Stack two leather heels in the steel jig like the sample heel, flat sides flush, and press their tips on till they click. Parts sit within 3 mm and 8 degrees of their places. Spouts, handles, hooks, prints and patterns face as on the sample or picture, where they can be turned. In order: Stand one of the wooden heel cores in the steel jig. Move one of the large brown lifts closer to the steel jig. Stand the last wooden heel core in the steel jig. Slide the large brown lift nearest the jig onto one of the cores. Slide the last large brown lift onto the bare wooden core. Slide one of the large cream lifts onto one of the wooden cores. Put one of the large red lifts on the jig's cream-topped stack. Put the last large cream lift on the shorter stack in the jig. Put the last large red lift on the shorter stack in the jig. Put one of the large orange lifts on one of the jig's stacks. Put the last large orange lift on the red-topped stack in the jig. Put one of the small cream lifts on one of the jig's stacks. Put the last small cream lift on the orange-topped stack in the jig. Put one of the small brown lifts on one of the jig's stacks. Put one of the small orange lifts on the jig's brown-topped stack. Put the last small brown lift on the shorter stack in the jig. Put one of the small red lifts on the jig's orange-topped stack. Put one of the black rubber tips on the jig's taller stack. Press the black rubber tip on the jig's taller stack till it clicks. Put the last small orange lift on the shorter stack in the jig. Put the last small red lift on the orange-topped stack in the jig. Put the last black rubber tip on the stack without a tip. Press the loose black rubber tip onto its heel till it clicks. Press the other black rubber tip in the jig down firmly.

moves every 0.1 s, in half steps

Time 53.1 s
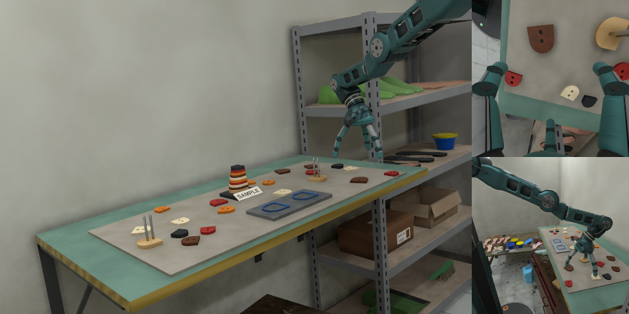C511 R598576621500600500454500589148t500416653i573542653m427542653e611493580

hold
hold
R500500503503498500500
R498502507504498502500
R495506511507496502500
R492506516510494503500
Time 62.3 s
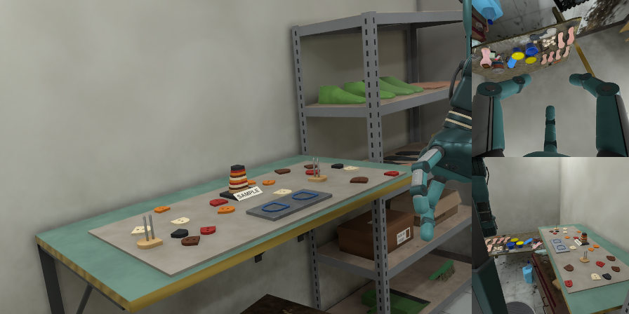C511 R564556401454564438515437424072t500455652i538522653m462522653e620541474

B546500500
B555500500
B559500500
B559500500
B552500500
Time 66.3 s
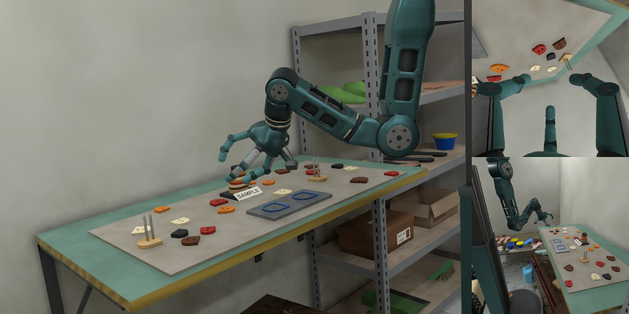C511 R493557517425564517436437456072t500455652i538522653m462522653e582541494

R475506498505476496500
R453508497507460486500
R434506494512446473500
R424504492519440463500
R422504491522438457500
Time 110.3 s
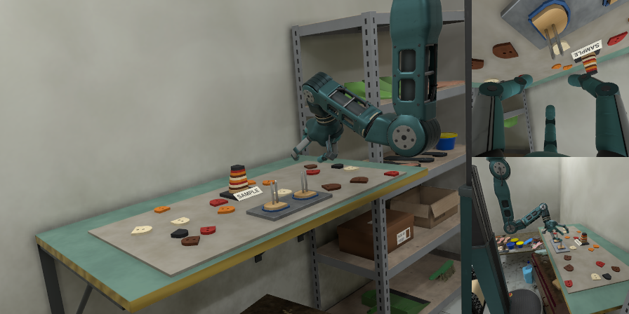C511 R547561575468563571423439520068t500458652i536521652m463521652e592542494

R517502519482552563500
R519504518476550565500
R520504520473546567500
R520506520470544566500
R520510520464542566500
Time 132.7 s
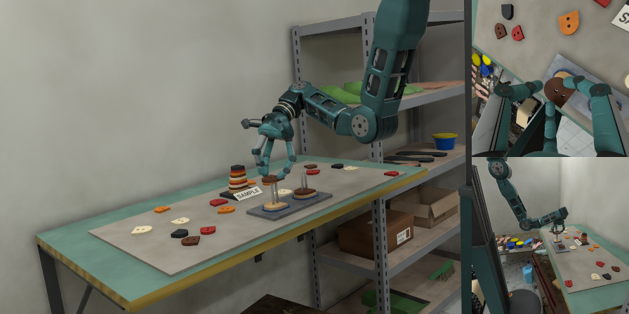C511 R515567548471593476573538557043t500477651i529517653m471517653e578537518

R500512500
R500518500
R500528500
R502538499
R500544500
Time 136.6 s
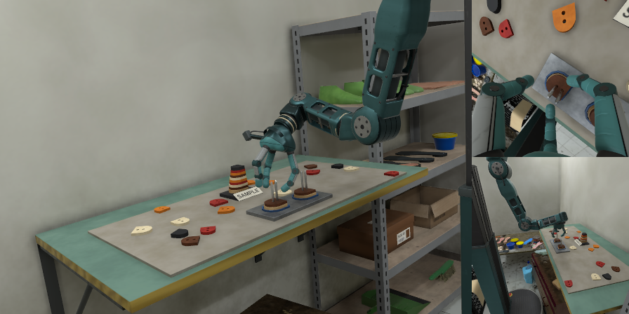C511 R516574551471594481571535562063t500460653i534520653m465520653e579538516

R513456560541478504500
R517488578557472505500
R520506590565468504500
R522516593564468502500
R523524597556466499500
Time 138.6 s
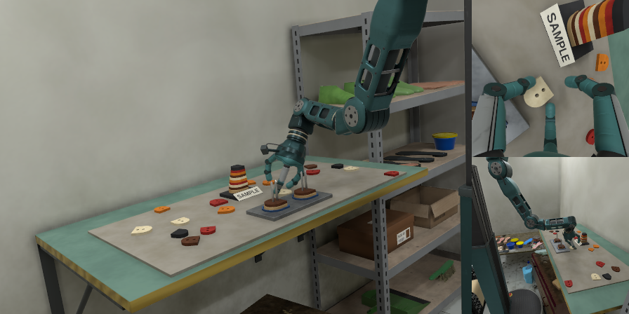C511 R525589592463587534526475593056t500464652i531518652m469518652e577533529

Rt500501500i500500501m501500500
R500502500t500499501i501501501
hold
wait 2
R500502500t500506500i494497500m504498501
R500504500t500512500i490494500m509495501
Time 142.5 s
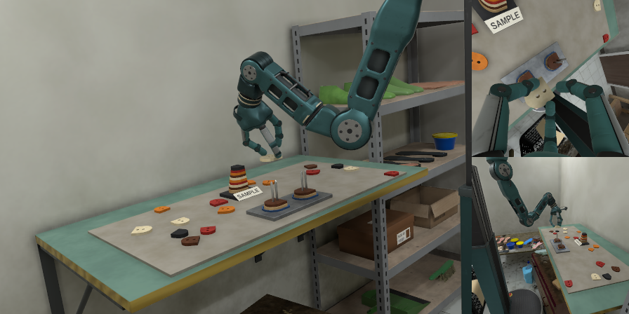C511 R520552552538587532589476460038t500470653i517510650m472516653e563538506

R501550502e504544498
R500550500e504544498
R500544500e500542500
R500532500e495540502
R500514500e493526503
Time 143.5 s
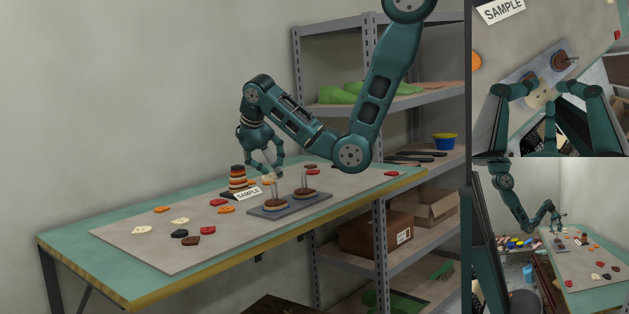C511 R520565552538587532589476461038t500470653i517510650m472516653e562550506

R504506500494500505500
R504510500
R503514501
R500516500
R500518500
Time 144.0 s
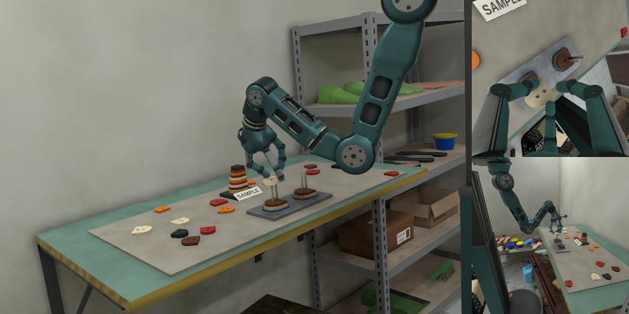C511 R521568552536588530589476461038t500470653i517510650m472516653e565551506

R500526500
R500532500
R500536500499500503500
R500538500
R502538499500500500500
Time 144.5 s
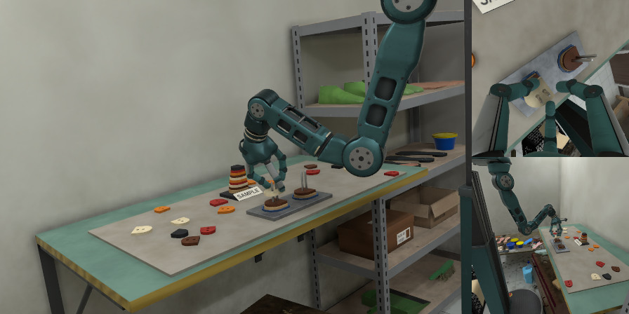C511 R520577552536589529589477461038t500470653i517510650m472516653e569553504

R502536499
R500524500
R500512500
hold
hold
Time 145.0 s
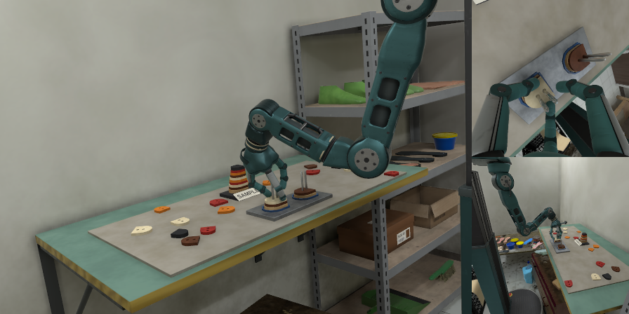C511 R521582552536589530589477461038t500470653i517510650m472516653e571553503

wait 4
R500502500t500506498i502501500m509495497
R500500500t500500499i507504502m503498499
R500498500t500494500i514508503m497502500
R500494500t500491500i515508503m494503500
R500478500i511506501m493504500
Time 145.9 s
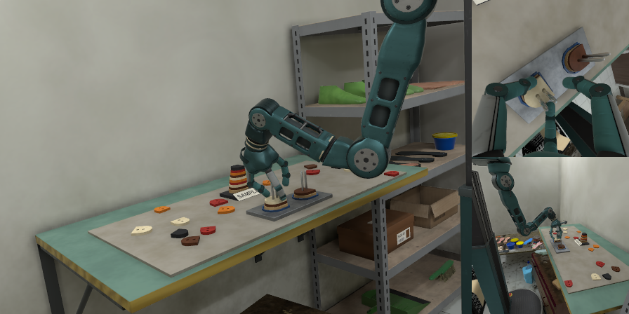C511 R521581552536589529589477461055t500464653i530517653m469518653e570553504

R502458504m496502500
R512438527500496500500
R523430557500492500500
R539450592502486499500
R549478616501482497500
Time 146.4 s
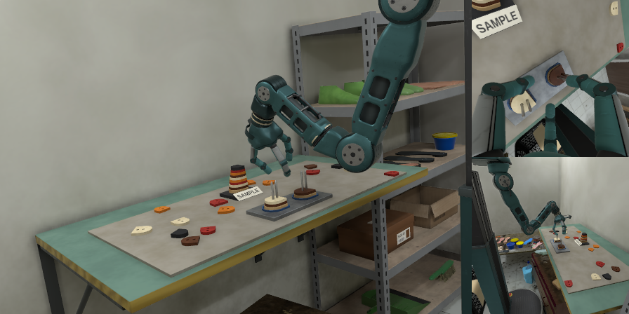C511 R526567566534588533592477468061t500461653i534519652m467519653e567551510

R556496626501480497500
R557504628502478499500
R555510624502478499500
R553512623502480499500
R554514625502480499500
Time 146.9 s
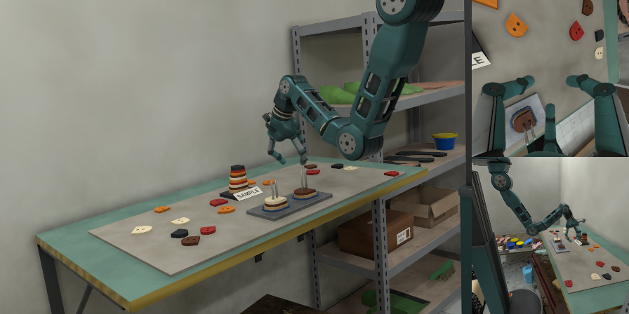C511 R541569600528588539596476486061t500461653i534519652m467519653e571548525

R554518625502478499500
R553522623502478499500
R555526622502480499500
R554528621504480500500
R549532614504480500500
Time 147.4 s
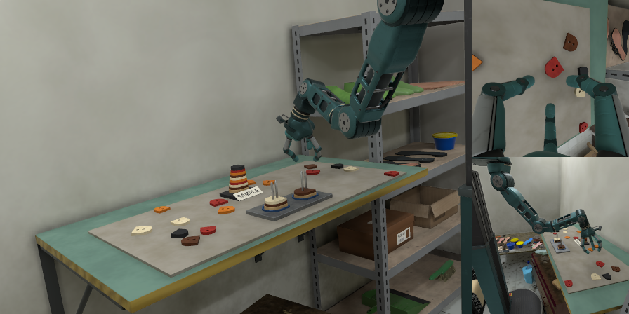C511 R554575630522587544597475502061t500461653i534519652m467519653e577538544

R540532596502484499500
R531532574502488499500
R516528545503492501500
R507522521
R501512506500498500500
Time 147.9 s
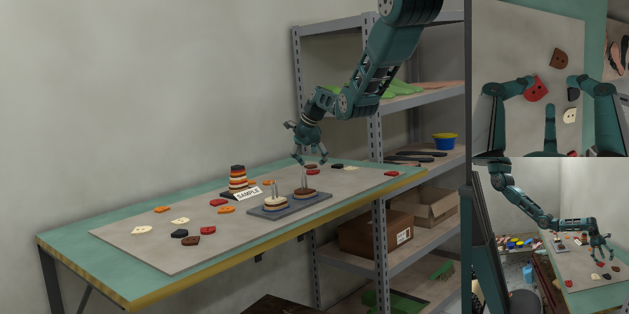C511 R561583648517587547596475511061t500461653i534519652m467519653e581527557

hold
hold
hold
hold
R499514498t500501500i499500500m501499500
R499526498500498500500t500505499i495497499m506497499
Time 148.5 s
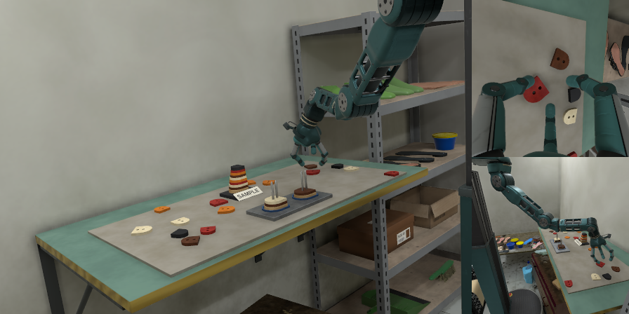C511 R561584648517587547596475511061t500461653i534519652m467519653e581527558

R497528499t500502500i498499500m502499500
R498520501t500502500i498499500m503498500
R498512501t500505499i494497499m506496498
R500506500t500502500i498499500m502499500
Rt500500501i500500501m499501500
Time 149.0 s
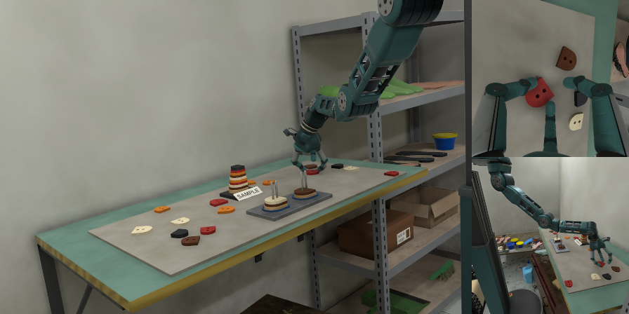C511 R561589647517587547596475512048t500467652i528516652m473516651e580526558

Rt500498501i502501501
hold
hold
R500502500t500507500i495497500m505497501
R500504500t500512500i490494500m510494501
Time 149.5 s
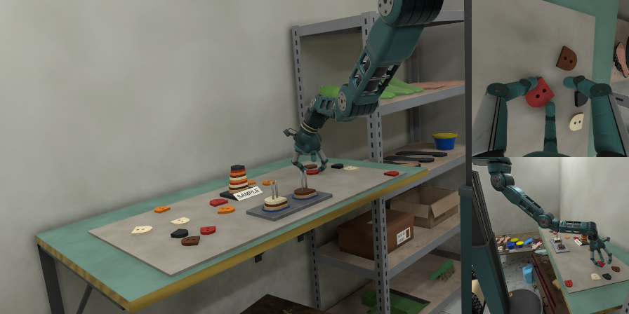C511 R561589647517587547596475512048t500468653i528516653m472516653e580526558

Rt500504499i495497499m504498499
Rt500507498i491495497m510494497
Rm508495496
Rt500507498m509495497
R499504498
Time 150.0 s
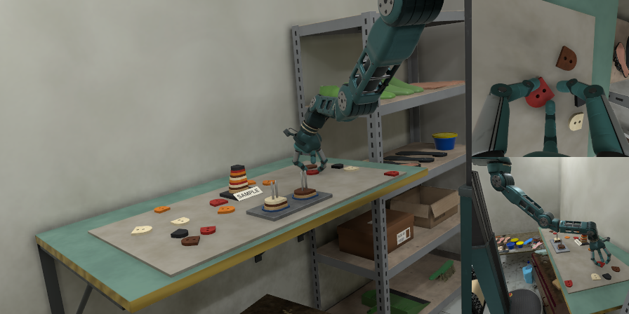C511 R561589647516587547596475512037t500471653i518510650m473515653e580526558

hold
hold
R499500498
R496486495
R492470488500502500500m508495497
R483456462502506499500t500505499i502501501m506496498
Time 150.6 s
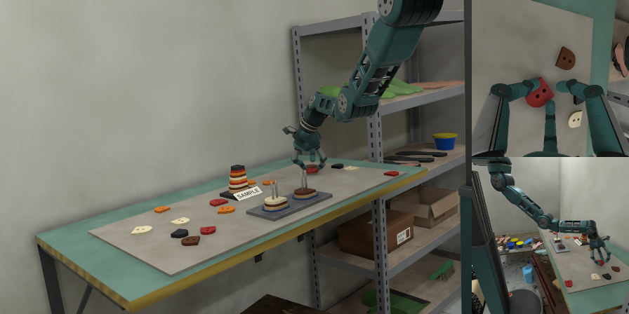C511 R560586646517587547596475512037t500471653i517510650m473515653e580528557

R470452428500512500500
R459452402500516500500
R454456391499518498500
R451464386499520498500t500506498m507496498
R449468385500520500500i499499500
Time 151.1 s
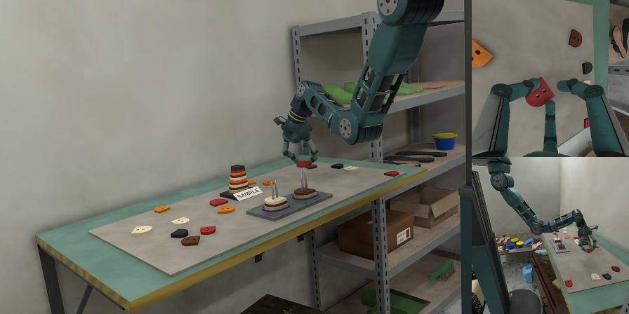C511 R550575622523587544597475498038t500471653i519511651m473515653e576543538

R449472385500520500500t500507497i498499499m508495497
R448472383500520500500m509495497
R447474381499520498500i498499499
R446478379497520499500t500507498
R446480379498520501500
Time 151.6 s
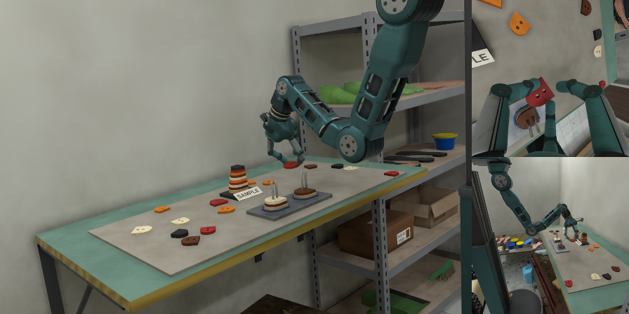C511 R537567590531586540595475481036t500471653i517510650m473515653e570549521

R447482381500520500500
R450484382499520498500
R451488386500520500500
R455494400498516501500
R463502418498514501500
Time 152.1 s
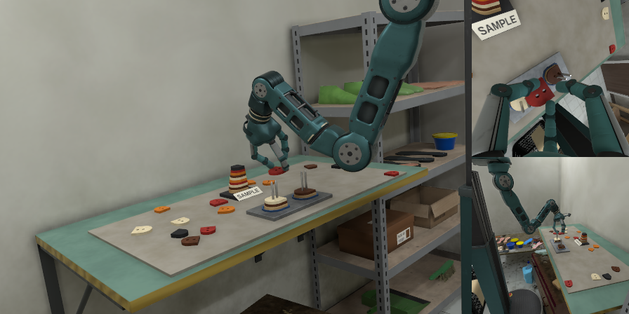C511 R525564562536586535591475466036t500471653i517510650m473515653e564550509

R476508445t500506498i501501500m508495497
R487510471500506500500t500505499i503502501m506496498
R495508489
hold
hold
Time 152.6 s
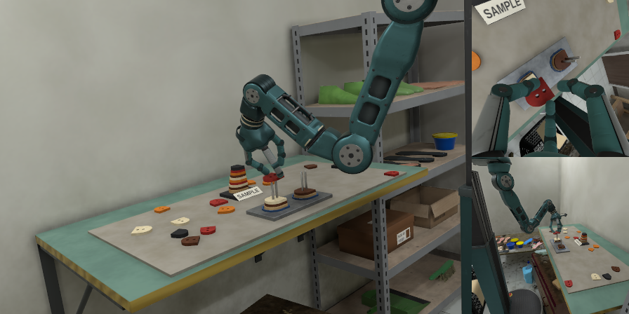C511 R520566552538587532589475461038t500471653i519511651m473515653e563550506

hold
hold
R503500501495500504500
R503502501492500508500
R505502502491500510500
R505502502491500510500
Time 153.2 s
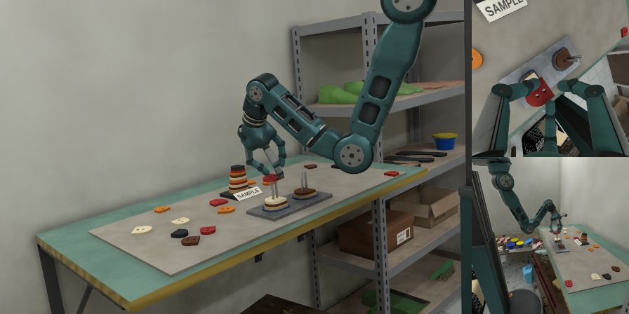C511 R521566552534590528590478462038t500471653i520511651m473515653e564551507

R503508501
R500512500499500503500
R500516500
R500520500
R500530500
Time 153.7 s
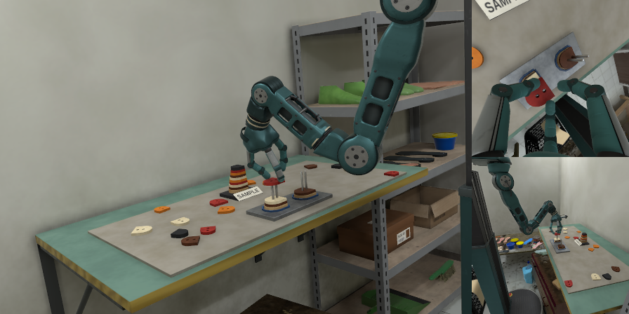C511 R521569552531591526590480462038t500471653i520511651m473515653e567552506

R502540499
R500546500
R500546500
R500530500
R500514500
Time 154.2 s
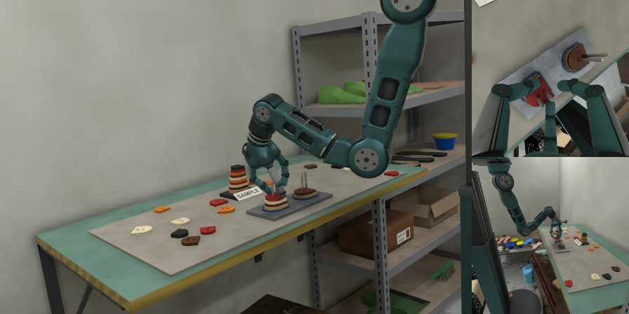C511 R521580552532591526590480462038t500471653i520511651m473515653e571554504

R500504500
hold
hold
Ri499500500m507496498
Rt500506498i499499500
Ri498499499m509495497
Rt500507497i497499499
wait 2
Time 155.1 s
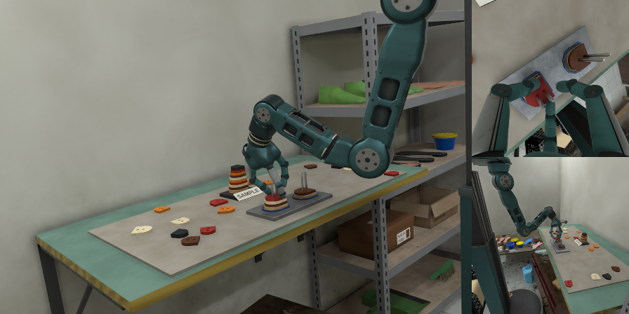C511 R521580552531591526590480462036t500471653i517510650m473515653e572554504

R500500500t500507498
Rt500503499i504503501m505497498
R500498500t500494499i513507502m497502499
R500494500t500489500i518510503m491505500
R500478500t500488500i515509502m490506500
R495462498500498500500
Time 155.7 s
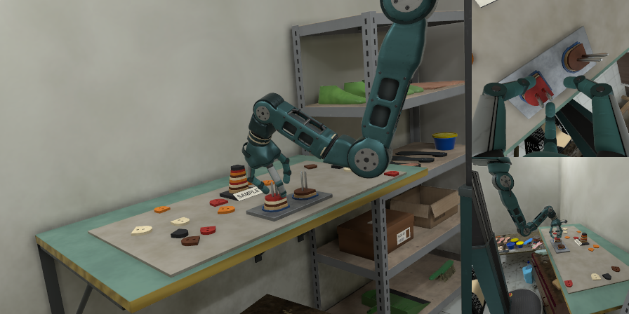C511 R521578552531591526590480462059t500461652i532518653m467519653e571553504

R467446495499494507500t500497500m497502500
R434440490498490516500
R406448485497484523500
R390464483494482527500
R379474484493480529500
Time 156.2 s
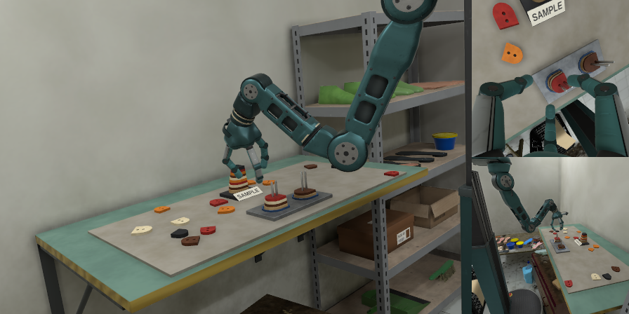C511 R505566549517595527595491471066t500458653i535520653m464521653e559549508

R378478482491480530500
R378482482491480530500
R378486482491480530500
R376488483490480531500
R376490483490480531500
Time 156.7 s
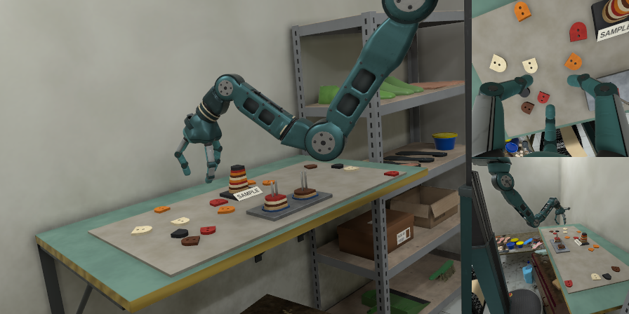C511 R468561544485597519598517490066t500458653i535520653m464521653e547542511

R376492483490480531500
R377496485487478530500
R380500486486480528500
R382504487486482528500
R400510487489484525500
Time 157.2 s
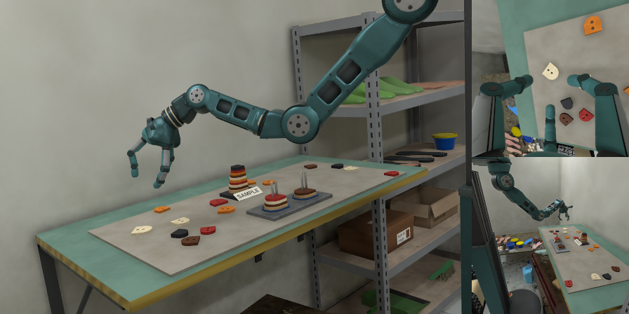C511 R435560539459591503591540504066t500458653i535520653m464521653e535530515

R423514490491486519500
R452516495495492513500
R476514500497496508500
R494510501
hold
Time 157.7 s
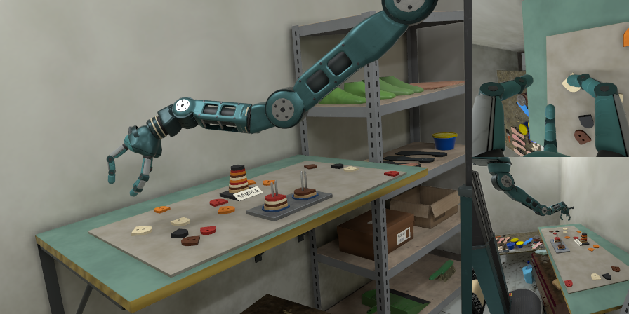C511 R423563537451587495587549508066t500458653i535520653m464521653e528522518

hold
R500502500
hold
hold
R500508500e502512499
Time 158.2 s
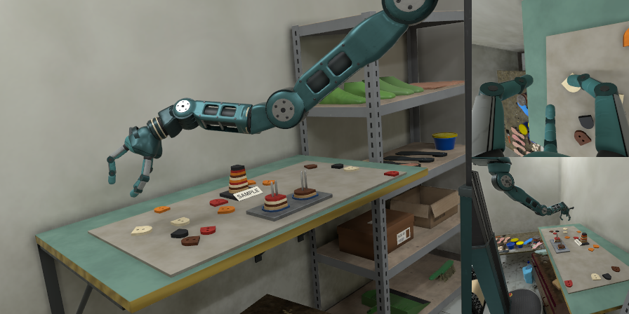C511 R423563537451587495586550508066t500458653i535520653m464521653e529522518

R500524500e502526499
R500540500e502540499
R500550500e502546499
R500556500e502546499
R500552500e500544500
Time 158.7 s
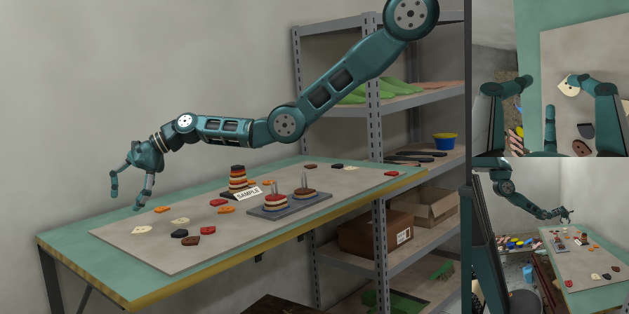C511 R423574537451587495586550508066t500458653i535520653m464521653e529532518

R500544500e500544500
R500540500e500544500
R500530500e500544500
R500514500
hold
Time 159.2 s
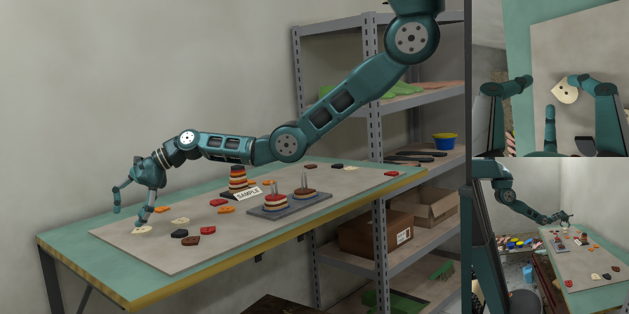C511 R423583537451587496586550508066t500458653i535520653m464521653e529543518

hold
hold
hold
R503516501500504500500t500502500i498499500m502499500
R503530501500508500500i497498499m503498499
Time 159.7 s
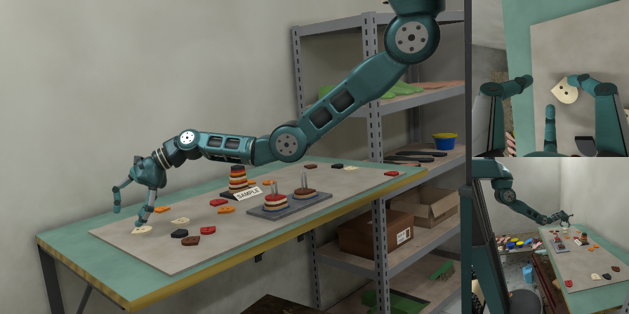C511 R423584537450587496586550507065t500459653i535520653m464521653e529543518

R502530499t500506499i493496498m507496498
R502520499t500501500i499499500m501500500
R502512499t500504499i496498499m504498499
R501508502t500500501i502501501m498501501
hold
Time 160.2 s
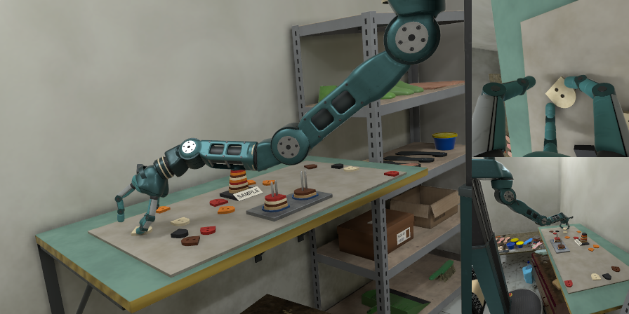C511 R424589537450587497587550505055t500463652i531518652m469518651e529544517

hold
hold
R499502498t500504499i498499500m502499500
R499504498t500509499i493496500m507496500
Rt500511499i490494500m510494500
Rt500501499i498499499m502499499
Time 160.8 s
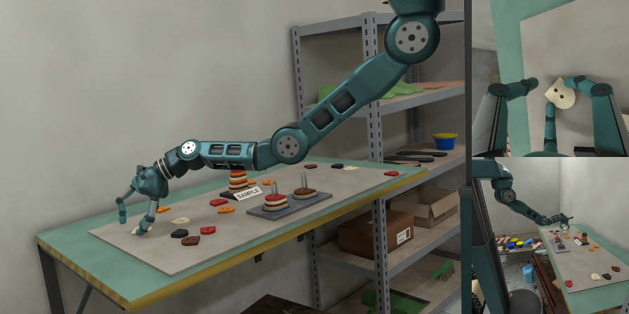C511 R423590537450587497587550505049t500470652i530517653m470517653e529544517

Rt500504498i491495497m508495497
Rt500504499i491495497m508495497
hold
Rt500503500
hold
R500502500
R500500500
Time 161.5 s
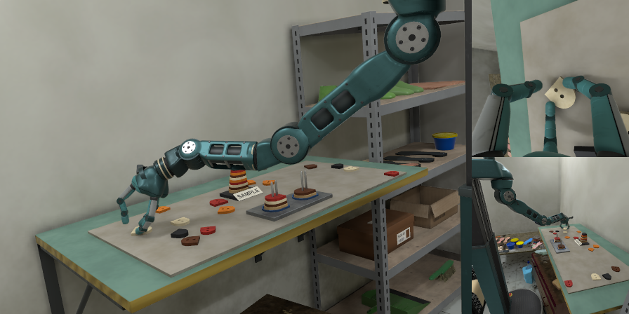C511 R423589537450587497587550505043t500476651i528516653m471516652e529544517

R500498500
hold
hold
hold
hold
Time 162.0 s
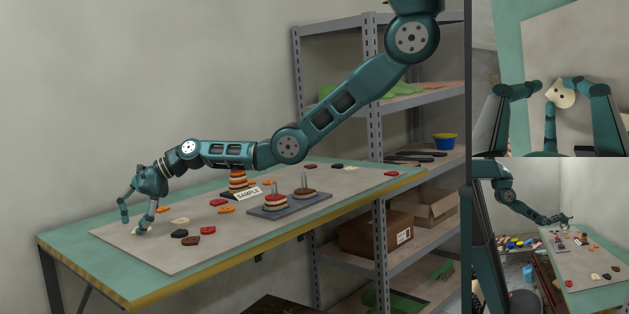C511 R423589537450587497587550505043t500476651i528516653m471517652e529544517

hold
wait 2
R500492500e502496499
R500476500e502480499
R502460499e502466499
R502450499e502460499
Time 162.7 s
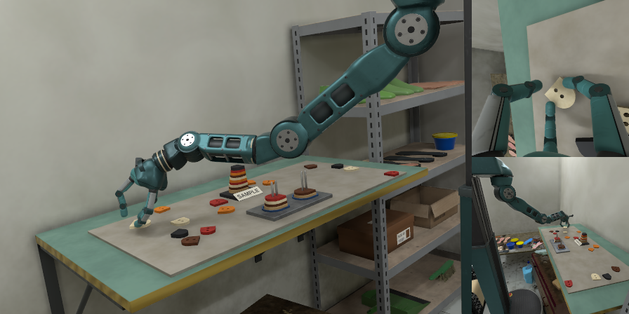C511 R424583537450587497587550505043t500476651i528516653m471517652e529540517

R502452499e502460499
R500456500e500460500
R500464500e500460500
R498478501e500464500
Re500478500
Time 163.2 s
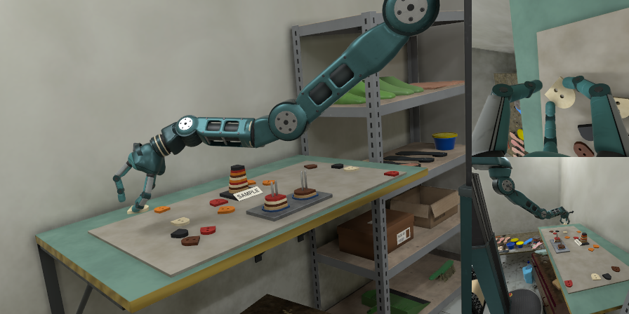C511 R423574537450587497587550505043t500476651i528516653m471517652e529530517

hold
hold
hold
hold
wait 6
R504484505501496508500
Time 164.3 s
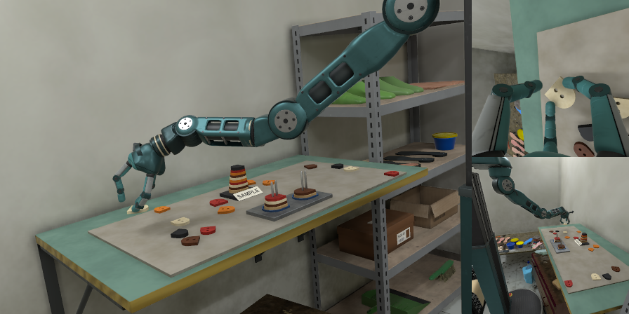C511 R423574537450587497586550506043t500476651i528516653m471517652e529529517

R509470509505488517500
R516458521509470525500
R524452533515454528500
R530450543524440533500
R534456546532434536500
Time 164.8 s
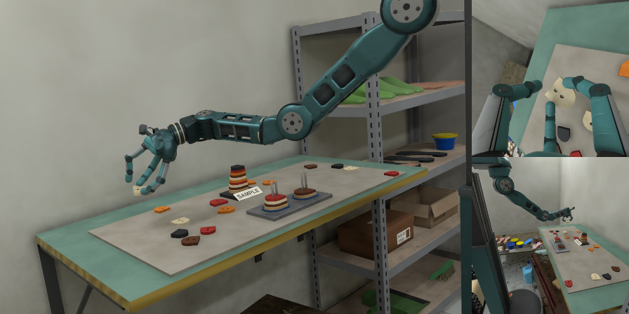C511 R429562544433573486562565543043t500476651i528516653m471517652e535531525

R538460546539434538500
R540464541545438537500
R543470538553442535500
R546474534560446532500
R551474532565450524500
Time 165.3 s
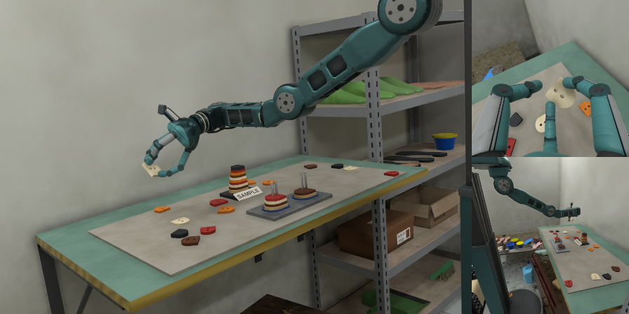C511 R439553555421558478507543590043t500476651i528516653m471517652e536521540

R556476532567452514500
R557478529573458511500
R556482528576466514500
R554488522579476520500
R552488518579484524500
